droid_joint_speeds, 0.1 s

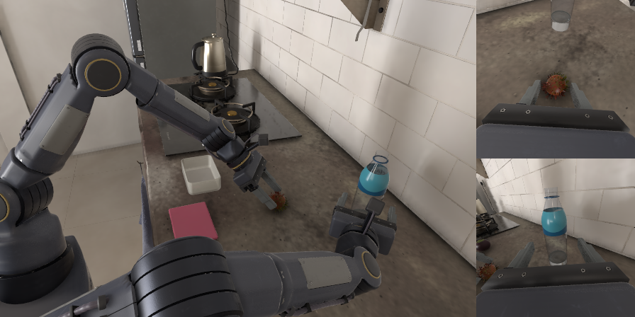R joints -4 62 -3 60 98 37 51, 781 -14 122, 69 71 -14, 71 -70 0, 88. L joints -21 44 -37 91 74 33 80, 643 164 37, 58 -39 -71, -56 -83 0, 60. Torso joints 525. Camera 348 -425 586, 26 79 -55, 95 -30 2

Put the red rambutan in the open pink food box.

[0.00, 0.00, 0.00, 0.01, 0.00, 0.00, -0.01, 0.20, 0.06, 0.12, 0.08, -0.09, 0.07, -0.04, -0.05, 0.48, 0.000]
